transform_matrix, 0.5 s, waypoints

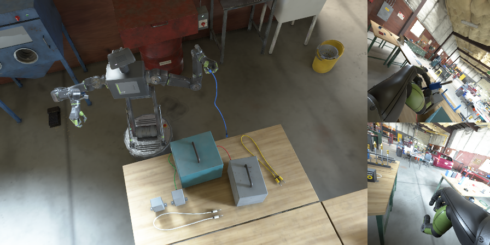R 402 -300 338, 34 24 -91, 91 -34 26, 16, tips 17 25 106, 17 68 107, 6 44 74, -10 40 66, -22 39 59. L 220 616 527, 98 -12 -14, -14 -98 -14, 0, tips 16 -36 106, 22 -54 108, 6 -45 62, -10 -43 55, -22 -42 51. Base. Camera 1467 423 2040, -51 -1 -86, 8 100 -6
right matrix: 0.246 0.906 0.344 0.402 0.911 -0.337 0.238 -0.300 0.331 0.255 -0.908 0.338; gripper: 0.016; thumb: 0.017 0.025 0.106; index: 0.017 0.068 0.107; middle: 0.006 0.044 0.074; ring: -0.010 0.040 0.066; little: -0.022 0.039 0.059
left matrix: 0.123 -0.136 0.983 0.220 -0.154 -0.981 -0.116 0.616 0.980 -0.137 -0.142 0.527; gripper: 0.000; thumb: 0.016 -0.036 0.106; index: 0.022 -0.054 0.108; middle: 0.006 -0.045 0.062; ring: -0.010 -0.043 0.055; little: -0.022 -0.042 0.051
base: 0.000 0.000 0.000

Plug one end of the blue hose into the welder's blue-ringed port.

right matrix: 0.246 0.906 0.344 0.402 0.911 -0.337 0.238 -0.299 0.332 0.255 -0.908 0.339; gripper: 0.017; thumb: 0.017 0.025 0.107; index: 0.018 0.069 0.108; middle: 0.006 0.044 0.075; little: -0.021 0.039 0.059
left matrix: 0.124 -0.136 0.983 0.220 -0.155 -0.981 -0.116 0.615 0.980 -0.138 -0.142 0.527; gripper: 0.001; thumb: 0.018 -0.046 0.102; index: 0.021 -0.045 0.103; middle: 0.006 -0.044 0.063; ring: -0.011 -0.044 0.056
base: 0.001 0.001 0.000
